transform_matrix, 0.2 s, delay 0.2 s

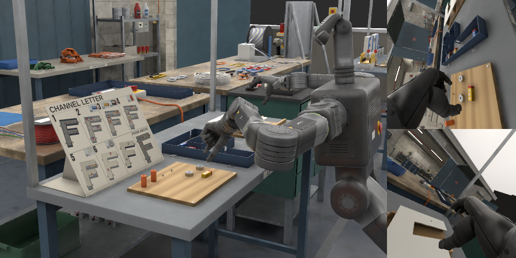R 489 -394 160, 60 -22 -77, 72 -26 64, 86, tips 15 -4 124, 21 98 125, 4 97 125, -12 98 122, -28 98 106. L 399 267 77, 45 24 -86, -57 82 -7, 37, tips 15 -11 124, 15 -82 126, 6 -44 74, -10 -40 66, -21 -39 60. Base. Camera -293 1635 566, 46 -85 -25, -88 -48 1
right matrix: 0.342 0.721 0.603 0.489 0.940 -0.262 -0.220 -0.394 -0.001 0.641 -0.767 0.160; gripper: 0.086; thumb: 0.015 -0.004 0.124; index: 0.021 0.098 0.125; middle: 0.004 0.097 0.125; ring: -0.012 0.098 0.122; little: -0.028 0.098 0.106
left matrix: -0.687 -0.567 0.454 0.399 -0.517 0.821 0.241 0.267 -0.510 -0.069 -0.857 0.077; gripper: 0.037; thumb: 0.015 -0.011 0.124; index: 0.015 -0.082 0.126; middle: 0.006 -0.044 0.074; ring: -0.010 -0.040 0.066; little: -0.021 -0.039 0.060
base: 0.000 0.000 0.000

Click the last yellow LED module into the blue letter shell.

right matrix: 0.342 0.721 0.603 0.489 0.940 -0.262 -0.220 -0.394 -0.001 0.642 -0.767 0.160; gripper: 0.087; index: 0.021 0.097 0.125
left matrix: -0.412 -0.895 0.169 0.401 -0.881 0.439 0.177 0.267 -0.233 -0.076 -0.969 0.076
